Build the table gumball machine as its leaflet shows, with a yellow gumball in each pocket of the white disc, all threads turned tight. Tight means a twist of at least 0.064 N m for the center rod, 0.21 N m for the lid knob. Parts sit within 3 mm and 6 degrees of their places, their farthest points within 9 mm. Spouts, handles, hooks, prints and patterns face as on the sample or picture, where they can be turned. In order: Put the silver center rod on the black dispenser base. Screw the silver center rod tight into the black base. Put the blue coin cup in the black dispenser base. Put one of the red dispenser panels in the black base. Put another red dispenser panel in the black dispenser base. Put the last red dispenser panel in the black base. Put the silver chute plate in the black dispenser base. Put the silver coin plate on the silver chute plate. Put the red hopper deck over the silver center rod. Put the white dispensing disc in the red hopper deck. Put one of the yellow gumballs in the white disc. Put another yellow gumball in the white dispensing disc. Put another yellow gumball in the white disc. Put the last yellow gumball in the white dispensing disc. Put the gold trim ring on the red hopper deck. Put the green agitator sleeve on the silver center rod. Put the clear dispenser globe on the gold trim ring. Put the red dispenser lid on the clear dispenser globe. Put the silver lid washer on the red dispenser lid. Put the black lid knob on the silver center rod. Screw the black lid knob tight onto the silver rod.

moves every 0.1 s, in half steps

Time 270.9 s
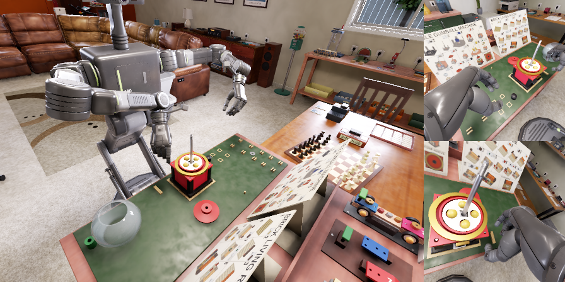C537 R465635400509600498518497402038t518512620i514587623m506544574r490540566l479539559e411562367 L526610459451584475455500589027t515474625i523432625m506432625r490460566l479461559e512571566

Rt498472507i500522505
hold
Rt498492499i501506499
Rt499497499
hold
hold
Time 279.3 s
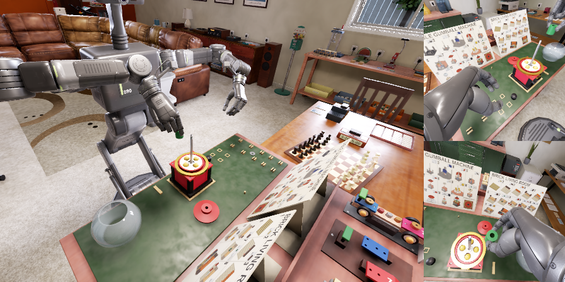C537 R478594388529594518552500415013t516527624i515564625m507545563r490543556l478542551e382548360 L526610459451584475455500589027t515474625i523432625m506432625r490460566l479461559e512571566

R554482551
R540494538
R525504524
R513510514
R502512506t499511497
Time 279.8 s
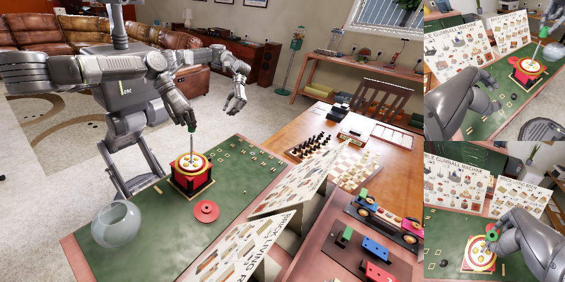C537 R488594397530594518552500415013t516527624i515564625m507545563r490543556l478542551e395545365 L526610459451584475455500589027t515474625i523432625m506432625r490460566l479461559e512571566

R498510501
hold
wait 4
R496498500
hold
R495498498
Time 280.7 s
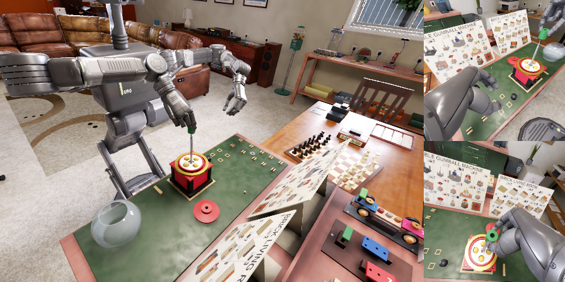C537 R488595397530594518552500415013t515527624i515564625m507545563r490543556l478542551e395546364 L526610459451584475455500589027t515474625i523432625m506432625r490460566l479461559e512571566

hold
R496498500
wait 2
R498498501
R500502500
R500506500t501511497
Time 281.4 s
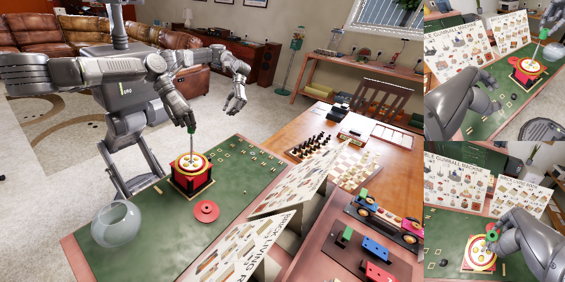C537 R488595398530594518552500415013t515527624i515564625m507545563r490543556l478542551e395546364 L526610459451584475455500589027t515474625i523432625m506432625r490460566l479461559e512571566

R498510501
R498510501
R497510499
R497510499
R496510500
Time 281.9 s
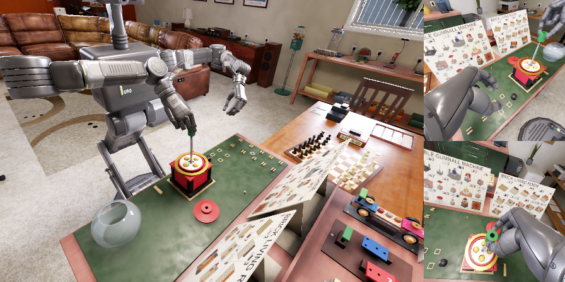C537 R488598398530594518552500415013t515527624i515564625m507545563r490543556l478542551e396547364 L526610459451584475455500589027t515474625i523432625m506432625r490460566l479461559e512571566

R496510500
R497510499
R497510499
R498510501
R498512501
